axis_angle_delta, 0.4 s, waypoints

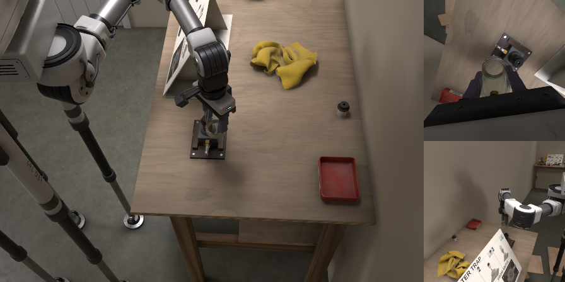R 573 12 975, -1 0 -100, -65 76 0, 51. Base. Camera 640 -677 1880, -7 57 -82, 100 3 -7

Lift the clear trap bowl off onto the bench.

position: 3.1 -6.2 -5.4; rotation: -0.02 -0.02 -1.00 18.4; gripper: 4.1
base: 0.0 0.0 0.0
